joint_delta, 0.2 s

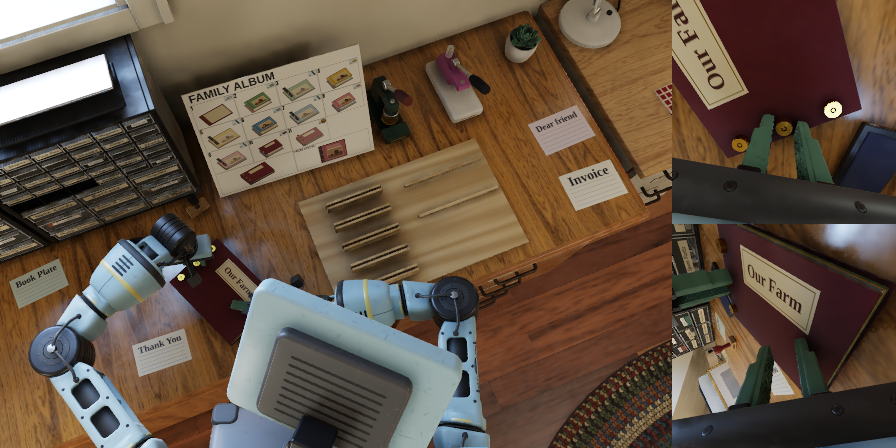R joints 115 11 -101 106 44 -36 -46, 453 171 50, 24 75 -61, -18 -58 -79, 24. L joints 120 47 -92 91 -92 86 -128, 569 284 42, -1 0 -100, -14 99 0, 23. Torso joints 305. Base. Camera 178 -44 1435, 32 -1 -95, -3 -100 0

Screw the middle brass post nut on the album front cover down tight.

R498497496496502499498502 L498501503501499500765500 B500500500
